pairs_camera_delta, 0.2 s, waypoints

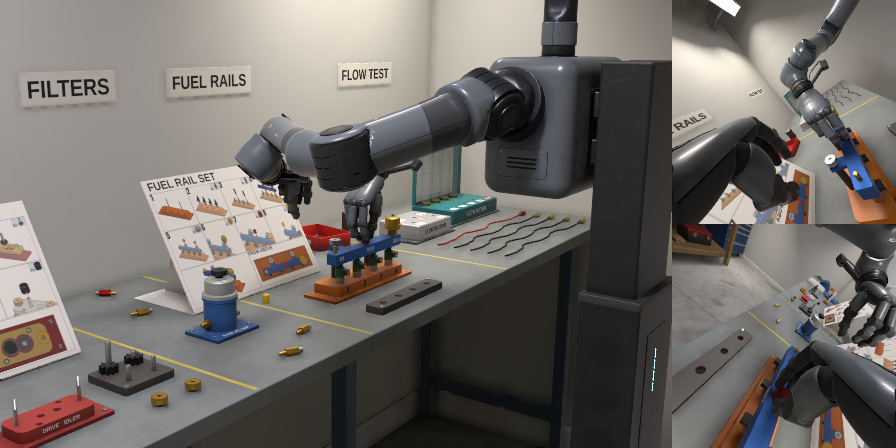R 70 23 1874, 1 97 22, -59 19 -79, 12, tips 16 32 123, 25 61 125, 6 61 124, -13 40 59. L -79 -40 1772, 14 78 62, -28 63 -73, 33, tips 17 -22 123, 26 -71 125, 6 -71 125, -13 -40 67. Base. Camera 544, 0 -98 -21

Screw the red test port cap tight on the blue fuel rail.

R: position x=+1 y=+1 z=-1 rotation rx=-0.1 ry=+23.6 rz=+5.4 grip=-12 thumb thumb_x=+1 thumb_y=+8 thumb_z=-2 index index_x=-1 index_y=-6 index_z=-2 middle middle_x=+0 middle_y=-4 middle_z=-2 ring ring_x=+0 ring_y=+0 ring_z=-2 | L: position x=+0 y=+0 z=+1 grip=+1 thumb thumb_x=+1 thumb_y=+1 thumb_z=+1 index index_x=+0 index_y=+0 index_z=+0 middle middle_x=+0 middle_y=+0 middle_z=+0 ring ring_x=+0 ring_y=+0 ring_z=-1 | base forward=+0 left=+0 turn_left=+0.0
